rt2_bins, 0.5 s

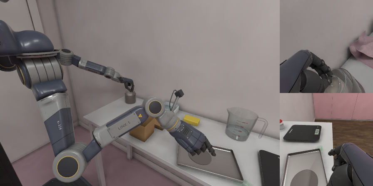R 364 -666 126, 55 -15 -82, -26 -97 0, 71, tips 15 -12 123, 15 106 124, 6 44 74, -10 40 66, -22 39 59. L 708 -69 97, 25 -9 -96, -91 32 -27, 0, tips 16 -44 122, 23 -54 125, 6 -52 124, -10 -43 56, -22 -42 50. Camera -81 -713 499, 76 53 -38, 57 -82 0

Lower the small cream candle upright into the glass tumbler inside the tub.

0 128 128 128 128 128 128 65 128 128 128 128 128 128 128 128 128 128 128 128 128 128 128 128 128 114 128 128 128 255 128 128 128 128 128 128 128 128 128 128 128 128 128 128 128
